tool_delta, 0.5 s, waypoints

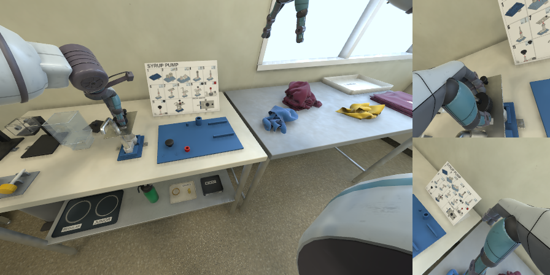R 279 67 631, 0 100 0, -54 0 84, 119, tips 21 -14 152, 30 130 154, 6 130 155. L -363 333 480, 0 100 0, 60 0 -80, 47, tips 22 -24 153, 34 -90 155, 9 -92 155. Base. Camera 478, 0 68 73, 100 0 0

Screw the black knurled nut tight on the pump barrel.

R500500500t500500500 L501500500500500398508t501503500i500496500m500496500 B500500500
